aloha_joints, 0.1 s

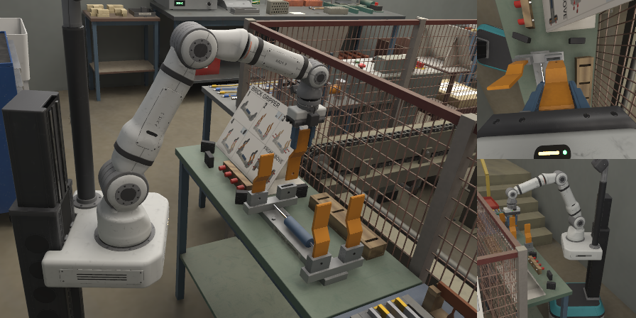R joints -20 21 88 1 70 -93, 568 194 1080, 0 2 -100, 92 39 1, 45. Torso joints 461. Base. Camera 236 -1028 1657, 10 88 -46, 99 -7 9
[-0.356, 0.370, 1.539, 0.021, 1.221, -1.623, 0.41, 0.461, 0.000, 0.000, 0.000]

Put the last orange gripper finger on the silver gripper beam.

[-0.360, 0.360, 1.577, 0.025, 1.197, -1.620, 0.32, 0.461, 0.000, 0.000, 0.000]
